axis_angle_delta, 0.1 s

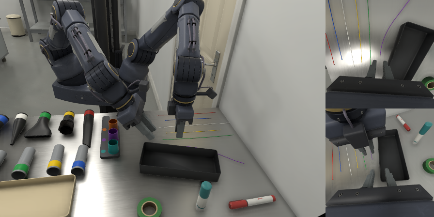R 549 267 85, 6 63 -78, 100 -10 0, 30. L 521 360 68, 0 0 -100, 100 8 0, 18. Camera 1072 266 528, -83 5 -56, 1 100 7

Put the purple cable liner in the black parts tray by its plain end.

right position: 0.0 0.2 -0.7; gripper: 2.0
left position: 0.0 0.3 -0.6; rotation: -0.11 0.11 -0.99 0.5
